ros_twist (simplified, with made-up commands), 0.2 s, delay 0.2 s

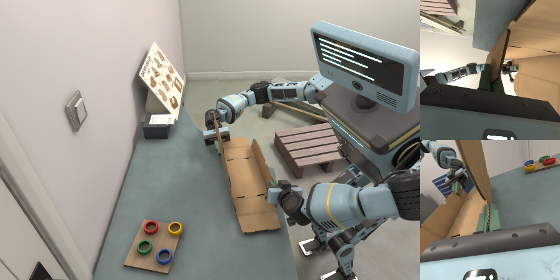R 594 -205 63, 16 98 -12, 98 -17 -13, 2. L 477 23 66, -11 -90 -42, 98 -18 13, 3. Base. Camera 906 652 864, -23 -74 -63, -95 31 -2

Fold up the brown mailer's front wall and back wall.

right_twist: {linear: {x: -0.007, y: 0.001, z: -0.024}, angular: {x: -0.02, y: -0.05, z: -0.01}}
right_gripper: {position: 0.004}
left_twist: {linear: {x: 0.001, y: -0.002, z: -0.021}, angular: {x: 0.03, y: 0.03, z: -0.03}}
left_gripper: {position: 0.018}
cmd_vel: {linear: {x: 0.000, y: 0.000}, angular: {z: 0.00}}
